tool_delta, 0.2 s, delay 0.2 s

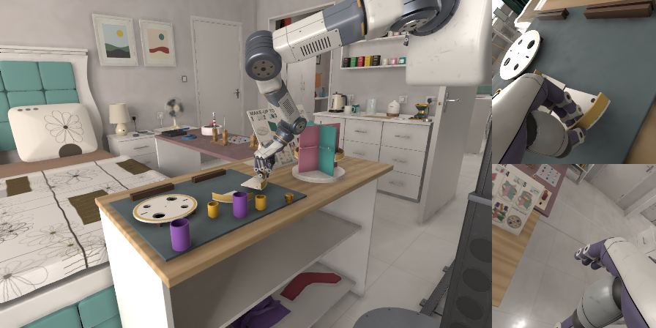R 729 -140 1246, 0 100 0, -51 0 86, 96, tips 15 -12 123, 21 106 124, 4 106 125, -13 107 122, -28 104 102. L 61 343 989, 0 100 0, 99 0 16, 0, tips 16 -38 124, 23 -52 125, 6 -51 125, -10 -42 57, -22 -41 52. Base. Camera 403, -1 29 96, 100 3 0

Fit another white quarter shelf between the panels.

R500500500 L500501486501499512501t501485495i499506497m499509495r499500500l500500499 B500500500
